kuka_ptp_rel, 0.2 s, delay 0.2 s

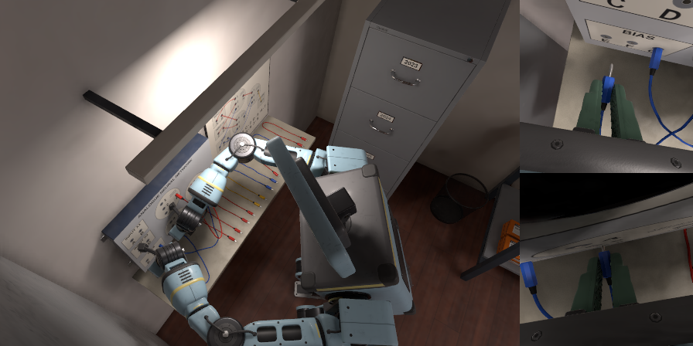R joints 124 17 -113 79 -104 68 -80, 642 -115 109, 38 -14 -92, -51 -86 -8, 11. L joints 121 13 -101 69 -98 62 -151, 674 30 158, 39 -15 -91, -50 -86 -7, 11. Torso joints 399. Base. Camera 314 389 1346, 1 -54 -84, -100 -3 1

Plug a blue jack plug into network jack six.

R: PTP_REL {A1 -0.13, A2 -0.02, A3 0.08, A4 -0.72, A5 0.16, A6 -0.14, A7 -0.69}
R: GRIP(0.0)
L: PTP_REL {A1 -0.02, A2 -0.04, A3 0.02, A4 -0.15, A5 0.04, A6 0.00, A7 -0.12}
L: GRIP(0.4)
